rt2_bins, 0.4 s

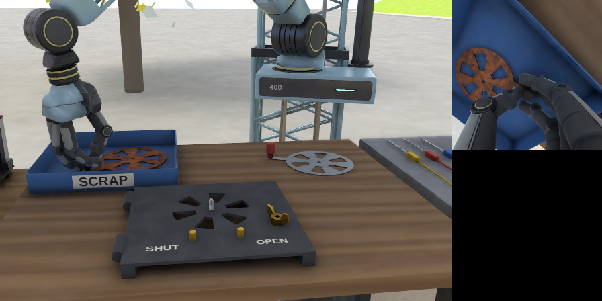R 665 -424 39, -14 10 -99, 83 -53 -17, 17, tips 0 -17 175, 30 -6 172, 0 23 179, -30 -5 172. Base. Camera 1480 49 372, -93 -18 -33, -20 98 0

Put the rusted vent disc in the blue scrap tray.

0 128 128 127 126 128 128 223 128 111 136 128 129 128 128 150 136 128 129 128 128 128 128
